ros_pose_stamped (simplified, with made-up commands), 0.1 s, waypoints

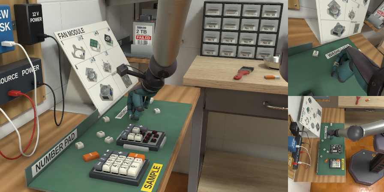R 567 5 8, 14 14 -98, 71 -70 0, 6, tips 18 31 107, 18 60 108, 6 44 73, -10 41 65, -21 39 59. Base. Camera 106 791 398, 44 -83 -33, -88 -47 1
pose: {position: {x: 0.5673, y: 0.0054, z: 0.0077}, orientation: {x: -0.918, y: -0.383, z: -0.095, w: 0.039}}
gripper: {position: 0.0059}
thumb: {thumb_x: 0.0177, thumb_y: 0.0308, thumb_z: 0.1065}
index: {index_x: 0.0182, index_y: 0.0597, index_z: 0.1082}
middle: {middle_x: 0.0062, middle_y: 0.0436, middle_z: 0.0732}
ring: {ring_x: -0.0097, ring_y: 0.0407, ring_z: 0.0650}
little: {little_x: -0.0212, little_y: 0.0392, little_z: 0.0586}
base: {forward: 0.0000, left: 0.0000, turn_left: 0.000}

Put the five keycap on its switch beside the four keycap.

pose: {position: {x: 0.5677, y: 0.0057, z: 0.0083}, orientation: {x: -0.917, y: -0.385, z: -0.094, w: 0.040}}
gripper: {position: 0.0034}
thumb: {thumb_x: 0.0177, thumb_y: 0.0330, thumb_z: 0.1058}
index: {index_x: 0.0182, index_y: 0.0568, index_z: 0.1075}
middle: {middle_x: 0.0066, middle_y: 0.0436, middle_z: 0.0709}
ring: {ring_x: -0.0097, ring_y: 0.0407, ring_z: 0.0634}
little: {little_x: -0.0210, little_y: 0.0392, little_z: 0.0573}
base: {forward: 0.0002, left: -0.0004, turn_left: 0.000}
